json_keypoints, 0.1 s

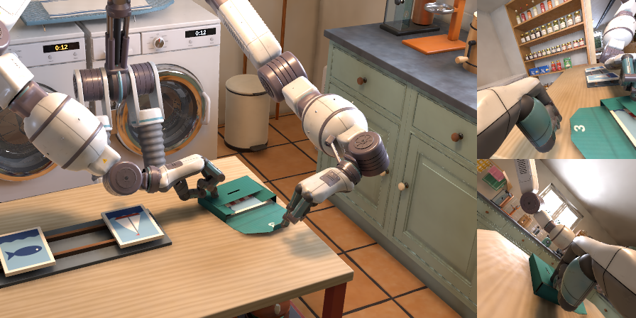R 647 62 41, 13 68 -73, -4 74 68, 0, tips 30 55 100, 27 53 151, 8 54 93. L 834 174 45, -14 -49 -86, -50 79 -36, 0, tips 30 -54 100, 26 -60 154, 8 -55 93. Base. Camera 2025 -499 937, -80 36 -47, 39 92 4
{"right": {"points": [631.3, -19.4, 128.1, 646.9, 54.3, 34.2, 646.1, 69.0, 47.7], "thumb": [29.6, 54.7, 99.9], "index": [26.9, 53.5, 150.8], "middle": [8.1, 54.5, 93.0]}, "left": {"points": [850.6, 232.4, 148.5, 828.7, 181.8, 41.4, 838.7, 166.1, 48.6], "thumb": [29.9, -54.3, 100.0], "index": [25.9, -60.3, 153.9], "middle": [8.1, -54.7, 92.9]}, "base": [0.0, 0.0, 0.000]}

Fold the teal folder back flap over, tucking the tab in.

{"right": {"points": [631.2, -18.7, 121.7, 647.0, 54.2, 27.2, 646.2, 69.0, 40.6], "thumb": [29.9, 55.3, 99.3], "index": [29.3, 43.8, 145.9]}, "left": {"points": [846.3, 233.1, 127.4, 824.3, 182.5, 20.4, 834.3, 166.8, 27.6], "thumb": [29.4, -54.6, 100.3], "index": [26.0, -59.9, 154.2], "middle": [8.0, -54.6, 92.7]}, "base": [0.0, -0.2, 0.000]}
